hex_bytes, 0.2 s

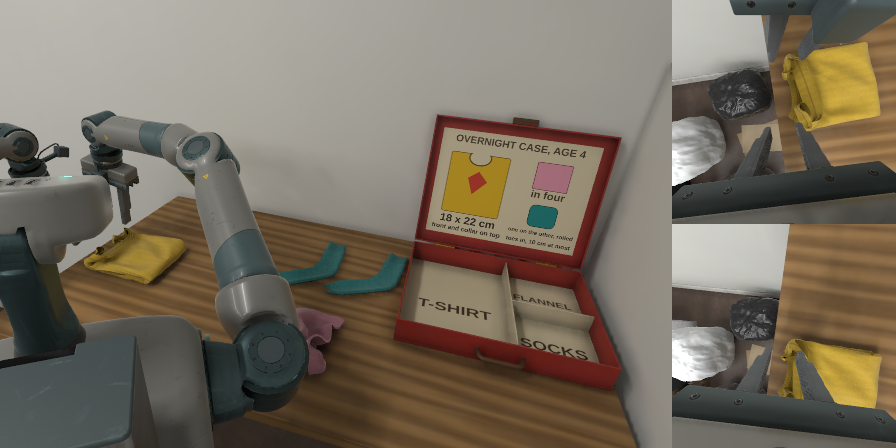R -558 565 1021, -12 98 17, 95 17 -28, 45. L -623 564 896, 9 98 19, 96 -3 -29, 45. Base. Camera 651, 3 48 88, 100 -6 0

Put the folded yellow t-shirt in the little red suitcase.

8048E66BF7A27B2808A5D7C98956DF8387E280EA6C800800800
